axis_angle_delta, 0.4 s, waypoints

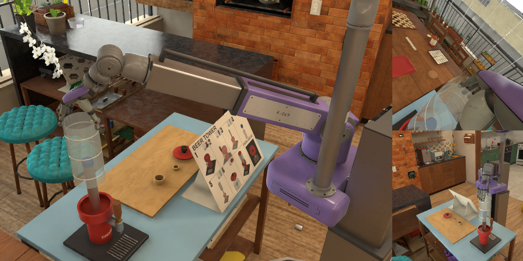R 505 656 492, -2 4 -100, 82 57 1, 93, tips 15 -11 121, 21 102 120, 4 97 123, -12 93 120, -28 92 103. Base. Camera -422 1083 1096, 60 -59 -54, -70 -72 1

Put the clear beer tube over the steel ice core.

position: 0.0 0.0 -8.0; rotation: -0.98 -0.10 -0.16 0.1; gripper: 8.0; thumb: 0.1 3.4 0.1; index: -0.2 -1.9 0.4; middle: 0.1 -1.2 0.0; ring: 0.1 -0.3 0.0
base: 0.0 0.0 0.0
